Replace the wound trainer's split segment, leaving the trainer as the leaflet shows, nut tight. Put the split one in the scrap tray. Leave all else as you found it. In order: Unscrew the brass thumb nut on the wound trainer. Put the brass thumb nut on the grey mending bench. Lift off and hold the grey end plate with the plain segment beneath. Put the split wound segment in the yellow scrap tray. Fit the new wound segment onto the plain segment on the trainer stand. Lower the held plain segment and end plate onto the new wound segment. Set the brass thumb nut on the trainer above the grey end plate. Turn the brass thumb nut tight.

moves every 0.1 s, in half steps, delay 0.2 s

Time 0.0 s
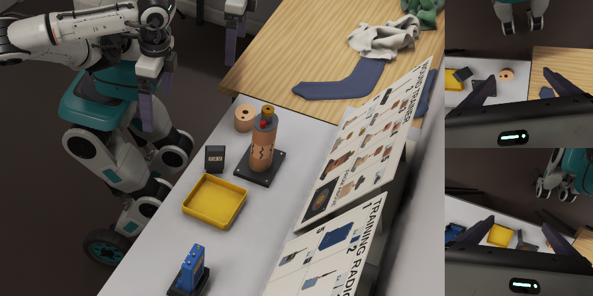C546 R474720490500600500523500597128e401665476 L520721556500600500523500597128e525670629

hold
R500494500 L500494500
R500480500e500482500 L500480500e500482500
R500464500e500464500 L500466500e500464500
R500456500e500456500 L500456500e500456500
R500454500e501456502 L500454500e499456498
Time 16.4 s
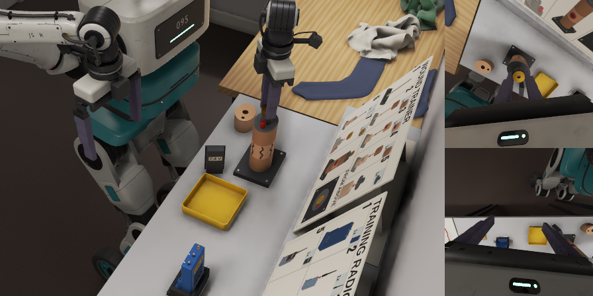C546 R455706452500600500555500583128e382651465 L540722496500600500546500411029e542642570

L500500500500438500500
hold
L500500500500498500500
hold
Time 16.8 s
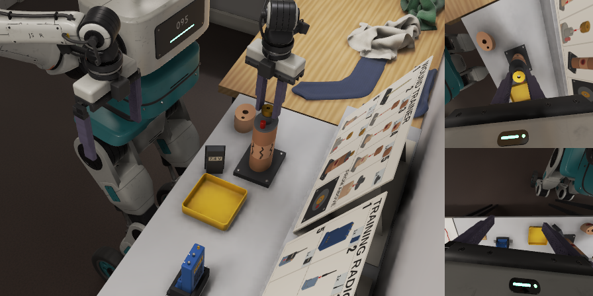C546 R455706452500600500555500583128e382651465 L540722496500600500582500443040e538639569

hold
L500500500500546500500
L500500500500594500500
L503500501500608500500
L502500499500608500500
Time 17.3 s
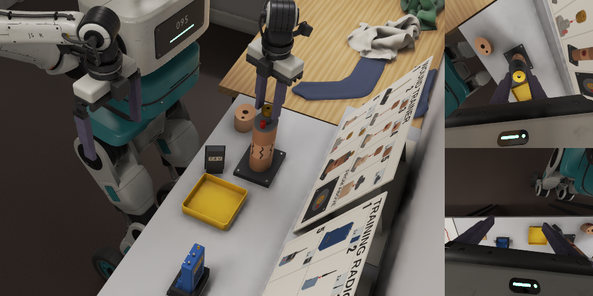C546 R455706452500600500555500583128e382651465 L540722496500600500557500418040e541641570

L500500500500608500500
L500500500500608500500
L500500500500608500500e519520500
L500500500500608500500
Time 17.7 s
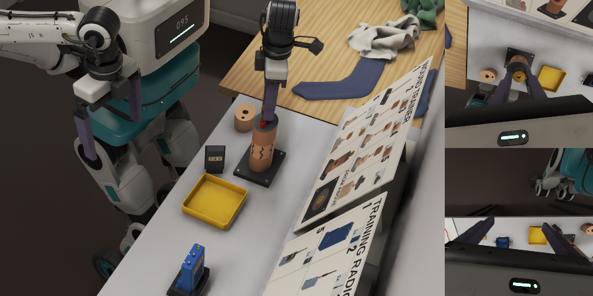C546 R455706452500600500555500583128e382651465 L540722496500600500477500403040e548647570

L500500500500608500500
L500500500500608500500
L500500500500608500500
L500502500500608500500
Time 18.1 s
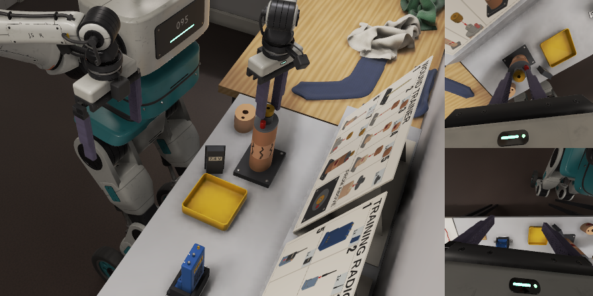C546 R455706452500600500555500583128e382651465 L540722496500600500413500451040e552653570

L500502500500608500500e512518498
L500500500500608500500
L500500500500608500500
L500500500500608500500
